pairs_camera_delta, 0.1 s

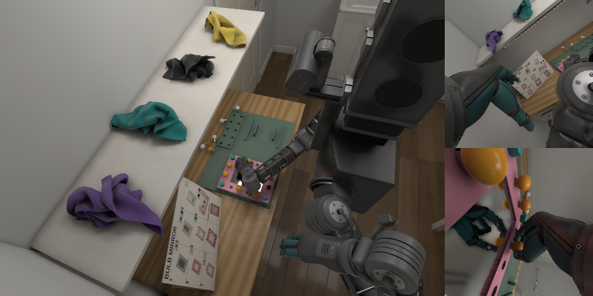R 137 76 1358, 49 -27 83, -84 -38 38, 19, tips 10 28 124, 23 61 124, 5 63 125, -10 43 56. L 214 252 618, 11 54 84, 93 25 -28, 96, tips 15 12 123, 21 -106 124, 4 -106 125, -13 -107 122. Base. Camera 1250, -11 -54 -84

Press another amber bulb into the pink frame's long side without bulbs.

R: position x=+4 y=+0 z=+1 rotation rx=-0.5 ry=+0.3 rz=-0.4 grip=-15 thumb thumb_x=+8 thumb_y=+28 thumb_z=-10 index index_x=-1 index_y=-11 index_z=-4 middle middle_x=+0 middle_y=-14 middle_z=-6 ring ring_x=+0 ring_y=+0 ring_z=+0 | L: position x=+0 y=+0 z=-1
